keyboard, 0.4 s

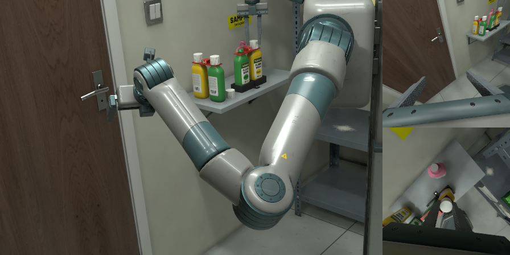R 227 491 2122, -1 100 0, 99 1 -12, 37. L -183 441 1204, -30 58 76, 95 11 29, 128. Base. Camera 682, -3 38 93, 100 9 0

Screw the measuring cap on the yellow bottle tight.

R> a1 q2 x10
